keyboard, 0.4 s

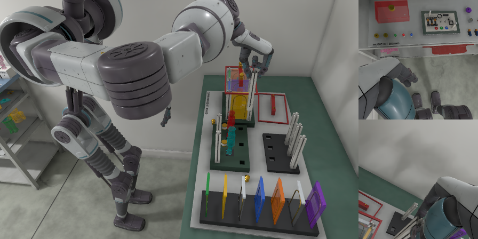R 236 468 768, 4 100 0, 97 -4 -26, 3, tips 21 40 153, 24 72 155, 8 55 79. L -205 848 1010, -63 66 -41, -71 -71 -4, 119, tips 21 14 152, 30 -130 154, 6 -130 154. Base. Camera 1635, -5 65 76, 100 7 0

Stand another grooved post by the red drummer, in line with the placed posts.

R> a82 f16 w25 x3
